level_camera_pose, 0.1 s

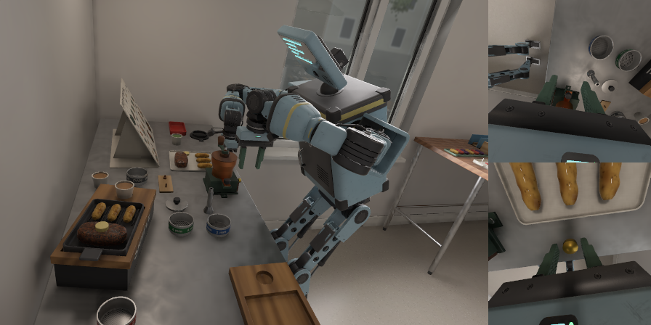R 17 619 1292, 0 100 0, -34 0 94, 42. L 89 432 907, 0 100 -1, -95 -1 -30, 46. Base. Camera 637, 7 43 90, 99 -16 0
R504655573500600500466500594042 L522608477500600499405499470046 B500500500

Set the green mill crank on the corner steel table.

R504652573 L516608491499600500405499470046
